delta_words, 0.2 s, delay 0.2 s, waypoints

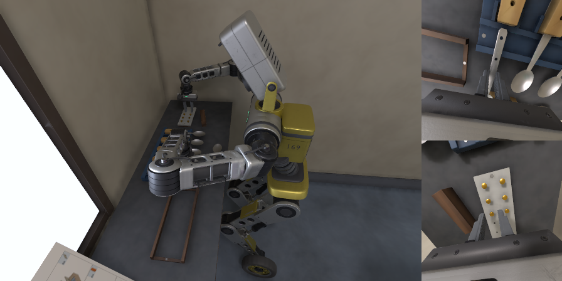R -154 726 1113, 0 100 0, -99 0 13, 27. L -128 750 645, 6 100 0, 12 0 99, 13. Base. Camera 792, -2 66 75, 100 3 0

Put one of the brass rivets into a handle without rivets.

R right 5 down 15 away 12 ccw 1 L up 1 close 13 B500500500
